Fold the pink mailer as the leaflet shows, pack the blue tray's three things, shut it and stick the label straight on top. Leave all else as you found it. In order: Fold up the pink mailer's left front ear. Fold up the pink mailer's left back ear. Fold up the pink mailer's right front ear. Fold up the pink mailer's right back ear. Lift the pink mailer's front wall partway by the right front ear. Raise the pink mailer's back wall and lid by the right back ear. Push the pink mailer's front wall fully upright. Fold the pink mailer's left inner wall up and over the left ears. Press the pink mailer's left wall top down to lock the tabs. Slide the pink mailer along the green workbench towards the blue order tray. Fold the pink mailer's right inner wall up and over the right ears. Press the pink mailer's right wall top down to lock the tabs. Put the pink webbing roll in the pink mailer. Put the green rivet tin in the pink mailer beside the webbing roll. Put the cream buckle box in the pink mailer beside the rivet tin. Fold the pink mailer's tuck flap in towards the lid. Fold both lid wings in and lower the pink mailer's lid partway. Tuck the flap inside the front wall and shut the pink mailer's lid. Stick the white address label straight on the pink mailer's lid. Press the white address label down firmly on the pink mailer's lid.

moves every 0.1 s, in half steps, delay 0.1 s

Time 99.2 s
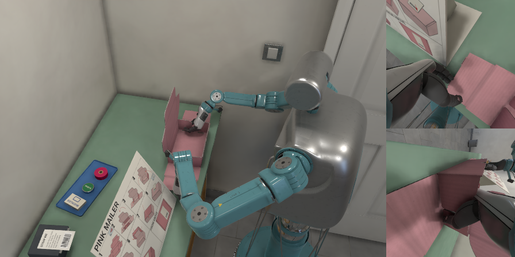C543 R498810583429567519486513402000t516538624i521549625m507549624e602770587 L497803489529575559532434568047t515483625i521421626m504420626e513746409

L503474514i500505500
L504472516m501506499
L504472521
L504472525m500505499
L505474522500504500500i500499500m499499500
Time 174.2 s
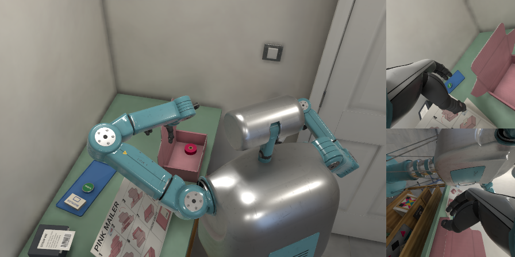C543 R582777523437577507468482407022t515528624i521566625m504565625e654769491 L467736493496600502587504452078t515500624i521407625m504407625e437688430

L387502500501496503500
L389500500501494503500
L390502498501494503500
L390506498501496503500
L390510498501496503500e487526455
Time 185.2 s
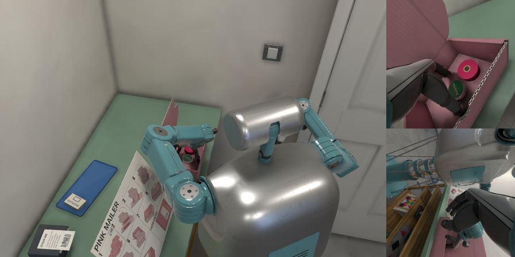C543 R582777523437577507468482407022t515528624i521566625m504565625e654769491 L499806534506600497585493448096t515511623i521397625m504395625e472725475

L503404499e487436494
L504396495499498502500
L501394487
L496398470499494502500
L488404451501490503500e471434472
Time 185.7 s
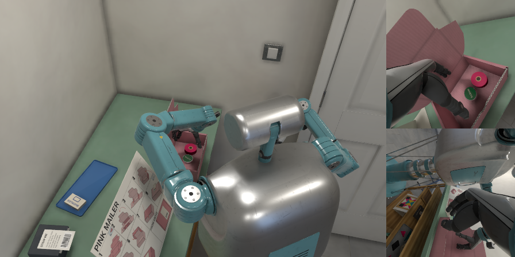C543 R582777523437577507468482407022t515528624i521566625m504565625e654769491 L500780531505600497586494449096t515511623i521397625m504395625e468710473

L484412436500488504500
L481418429500486504500
L478422423500484504500
L478422423499484506500e481432457
L479420426501486507500e496408448
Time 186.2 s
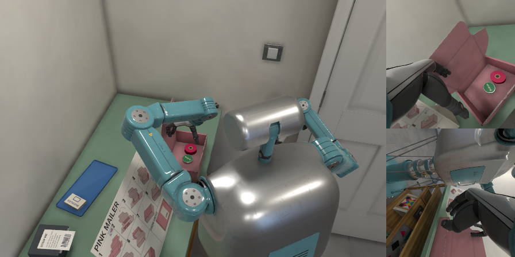C543 R582777523437577507468482407022t515528624i521566625m504565625e654769491 L495757513502600500592498460096t515511623i521397625m504395625e459695464

L478422425501486507500e496406437
L467426425500486504500e492418427
L453434432498488504500e486428416
L428456450498494504500e468454412
L406478466499500502500e445492415
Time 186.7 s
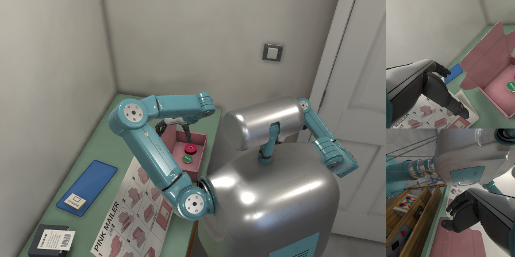C543 R582777523437577507468482407022t515528624i521566625m504565625e654769491 L483737494496600502595504470096t515511623i521397625m504395625e455671441

L391494480499504502500
L389500485501508503500
L390502488501508503500
L390502488501508503500
L388502487501508503500
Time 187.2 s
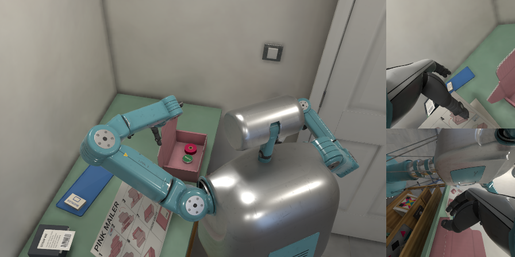C543 R582777523437577507468482407022t515528624i521566625m504565625e654769491 L454736489496600502593505464096t515511623i521397625m504395625e437681419

L390502488501508503500
L390504488501508503500
L393508487501508503500
L396524484499506502500
L403542482498506499500
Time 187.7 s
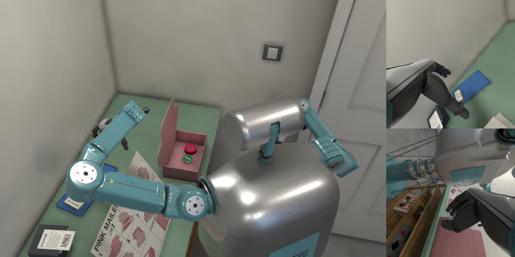C543 R582777523437577507468482407022t515528624i521566625m504565625e654769491 L427737485495600503591506458096t515511623i521397625m504395625e430693405

L416564482499506497500e488562462
L428582480497504497500e490562467
L435590479497502497500
L437590480498502495500
L439588480498504495500
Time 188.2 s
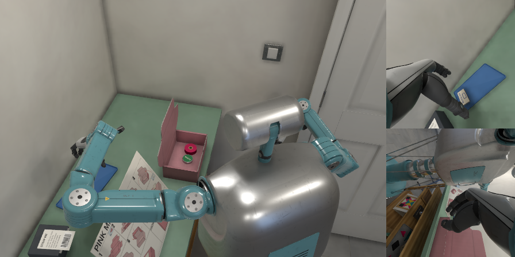C543 R582777523437577507468482407022t515528624i521566625m504565625e654769491 L407757480499600500589501454096t515511623i521397625m504395625e428708395

L439590480498504495500
L439590480498502495500
L437590480498502495500
L436588481498504495500
L442582482498504495500e499522517
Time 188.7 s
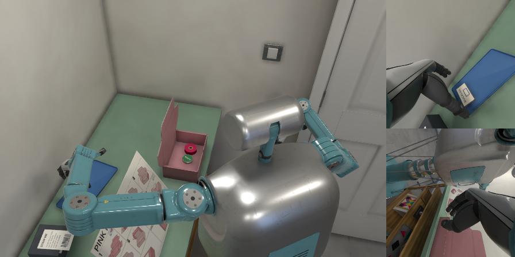C543 R582777523437577507468482407022t515528624i521566625m504565625e654769491 L388784473505600497587494451096t515511623i521397625m504395625e427715394

L465552490
L488520497
hold
hold
hold
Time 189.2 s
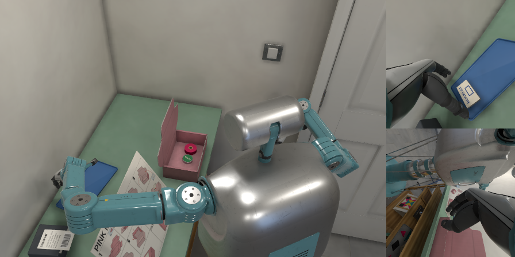C543 R582777523437577507468482407022t515528624i521566625m504565625e654769491 L384790472506600496587493450096t515511623i521397625m504395625e427718396

hold
L499532502t500492501i500504500m500505500
L498566504i500504500
L498578504t500493501i500502500m500505500
L499568502t500495500m500505500
L503552499t500496500m500505500
